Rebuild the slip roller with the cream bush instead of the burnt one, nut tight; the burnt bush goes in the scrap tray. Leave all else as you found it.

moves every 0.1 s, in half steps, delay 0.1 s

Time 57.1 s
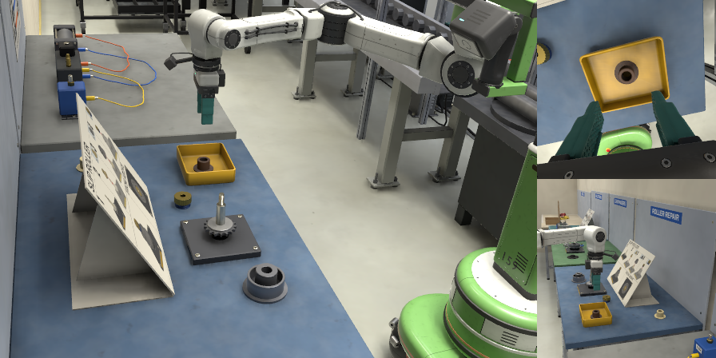C530 R475669619500600500477500597060e554612653

hold
R500500500 B501499500
B505496500
B510491500
B514486500
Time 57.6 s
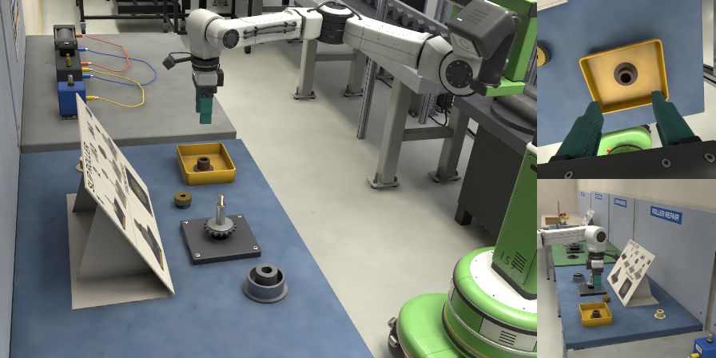C530 R472669620500600500477500597060e551612654

B518482501
B523478501
B528474500
B531471500
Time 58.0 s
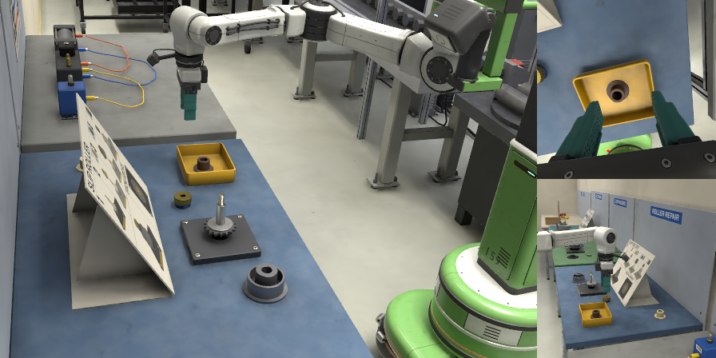C530 R459669626500600500476500597060e538612660

B533468501
B536466501
B538465501
R500500500 B538464501
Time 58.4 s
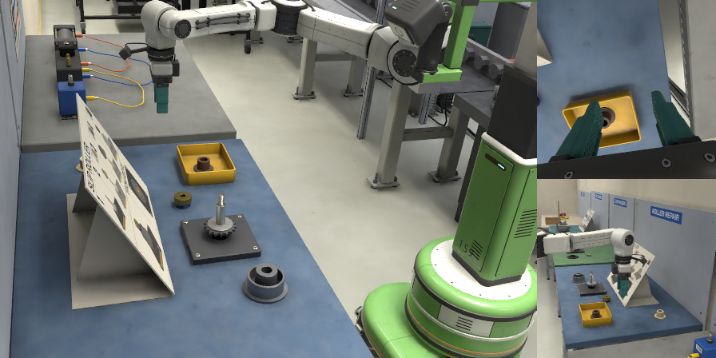C530 R439669633500600500476500597060e518612668

B538463500
B538464500
B537465501
B535467501
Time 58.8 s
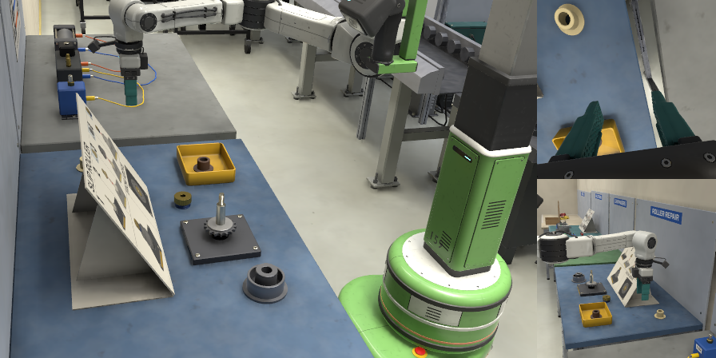C530 R418669642500600500476500597060e497612677

B532469501
B529472500
B526476500
B522480501
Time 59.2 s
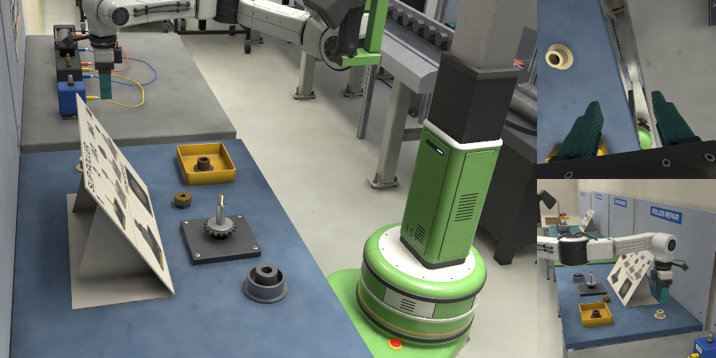C530 R402669649500600500476500597060e481612684

B517484501
B512489500
B507494500
hold
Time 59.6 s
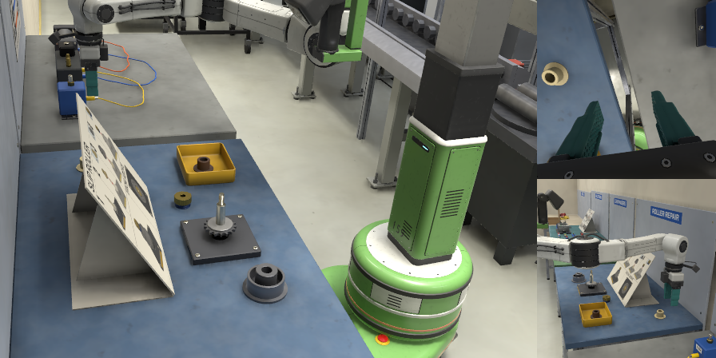C530 R395669652500600500476500597060e474612686

hold
R502478486
R504464467
R507474435
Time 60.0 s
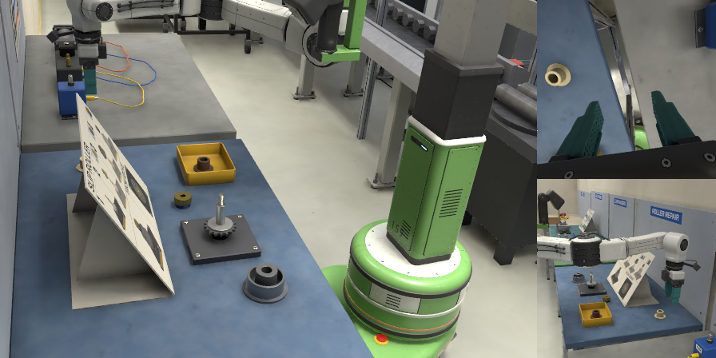C530 R395666648500600500476500597060e473610685

R508504410e478498462
R508532401e475510457
R508548405e474522455
R508562414
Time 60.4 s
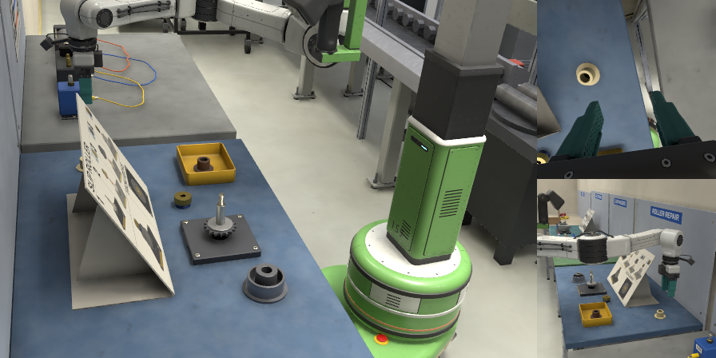C530 R396671629500600500476500597060e468612676

R509574421
R507586435
R506592446e489548468
R504586467e492544475
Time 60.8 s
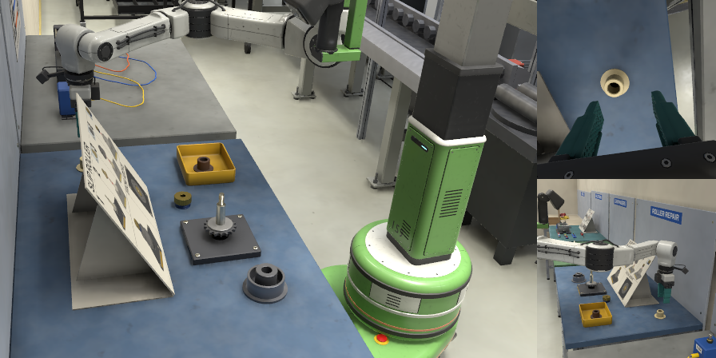C530 R397688615500600500476500597060e464622668

R503570483e497538484
R501542493
hold
hold
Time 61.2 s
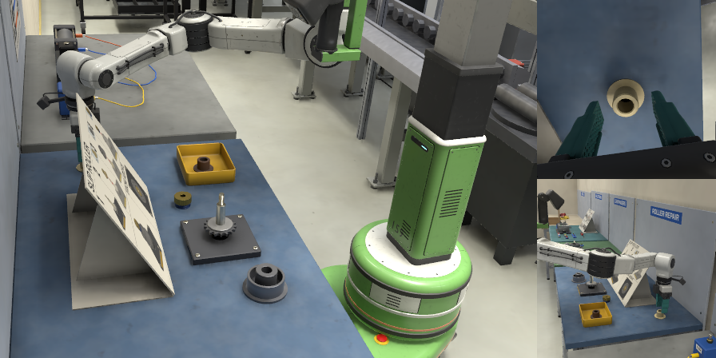C530 R398698612500600500476500597060e464627666

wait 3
R498498501
hold
R500498500
hold
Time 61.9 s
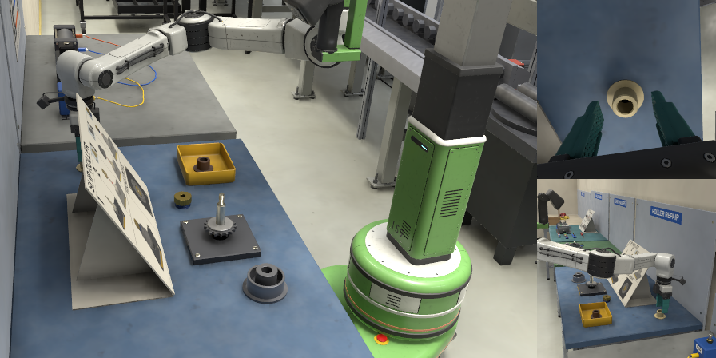C530 R398698612500600500476500597060e464627666

hold
R506506499
R511512499
R509520500
R503524501500500500460
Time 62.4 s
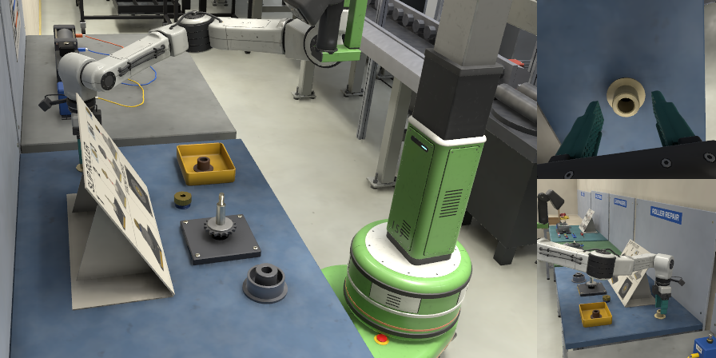C530 R399700612500600500476500597060e464629667

R500526500500500500460
R499522498500500500460
R502514499
hold
